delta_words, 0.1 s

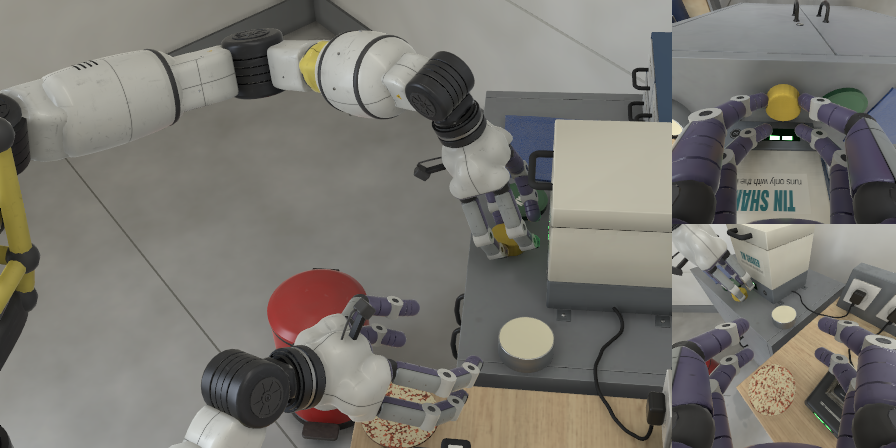R 19 1195 947, 70 50 51, 59 0 -81, 113, tips 29 -70 235, 29 69 235, -29 70 234, -29 -70 234. L 191 1312 1307, 37 93 -6, 16 0 99, 47, tips 30 35 235, 29 -38 236, -29 -34 235, -29 33 235. Camera 1353, -7 69 72, 100 10 0

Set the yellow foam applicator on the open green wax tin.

R right 0 open 1t500500500i500500500m500499500r500500500 L right 0 tipaway 0 close 28t500485495i500521493m500518494r500482494
